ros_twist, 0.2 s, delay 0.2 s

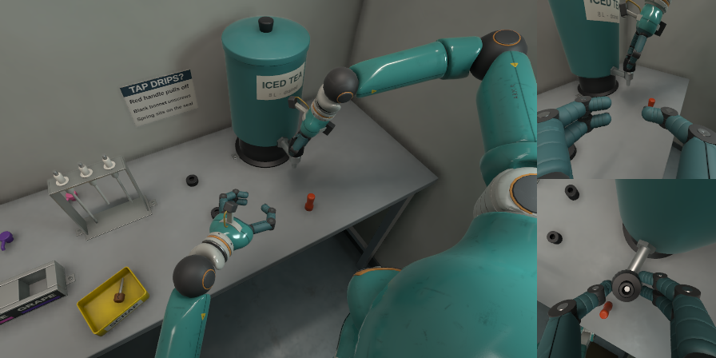R 507 -290 164, 33 7 -94, 22 -97 1, 33, tips 0 -26 145, 12 24 146, -12 25 146. L 459 -78 171, 26 -93 -27, -96 -27 0, 36, tips 0 27 130, 12 -26 130, -12 -26 131. Base. Camera 174 204 756, 41 -47 -78, -74 -67 1

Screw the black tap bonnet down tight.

right_twist: {linear: {x: 0.005, y: 0.003, z: -0.001}, angular: {x: -0.02, y: -0.02, z: -1.97}}
right_gripper: {position: 0.019}
right_thumb: {thumb_x: 0.000, thumb_y: -0.012, thumb_z: 0.006}
right_index: {index_x: 0.000, index_y: 0.016, index_z: 0.005}
right_middle: {middle_x: 0.000, middle_y: 0.012, middle_z: 0.006}
left_twist: {linear: {x: 0.000, y: 0.000, z: 0.000}, angular: {x: 0.00, y: 0.00, z: 0.00}}
left_gripper: {position: 0.036}
left_thumb: {thumb_x: 0.000, thumb_y: 0.000, thumb_z: 0.000}
left_index: {index_x: 0.000, index_y: 0.000, index_z: 0.000}
left_middle: {middle_x: 0.000, middle_y: 0.000, middle_z: 0.000}
cmd_vel: {linear: {x: 0.000, y: 0.000}, angular: {z: 0.00}}
